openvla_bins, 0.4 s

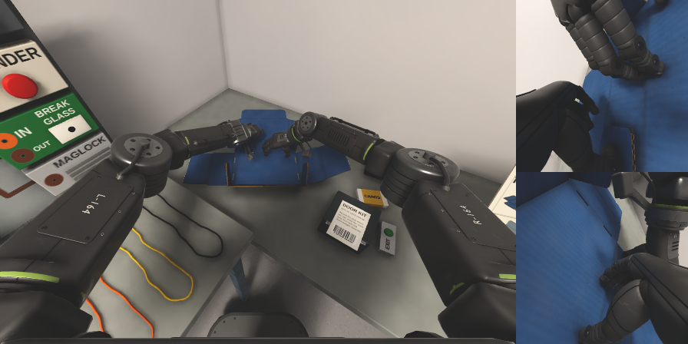R 71 -64 746, 2 44 90, -99 -14 10, 62, tips 11 3 104, 18 78 105, 3 78 105, -11 79 102, -23 80 90. L -24 -122 796, -17 25 95, -72 63 -29, 28, tips 12 -11 90, 13 -67 91, 5 -37 63, -8 -34 55, -18 -33 50. Base. Head 0 50. Camera 544, 0 -64 -76

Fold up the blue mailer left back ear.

128 129 129 128 128 128 201 128 128 128 128 128 128 128 128 128 128 128 128 128 128 128 125 106 106 128 137 137 88 129 129 128 128 128 128 128 128 128 128 128 128 128 128 128 128 128 128 128 128
